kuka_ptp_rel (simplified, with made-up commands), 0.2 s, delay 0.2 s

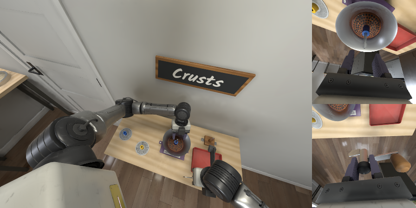R joints 80 24 -96 125 76 -87 52, 349 -33 1149, 0 0 -100, 77 -64 0, 29. L joints 28 36 -40 109 72 -98 107, 412 168 1052, -23 -36 -90, 84 -54 0, 49. Torso joints 553. Base. Camera 196 61 1689, 28 48 -83, 86 -51 0

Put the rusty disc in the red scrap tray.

R: GRIP(1.1)
L: PTP_REL {A1 -1.28, A2 -0.50, A3 -0.88, A4 -2.22, A5 -1.74, A6 2.06, A7 -2.14}
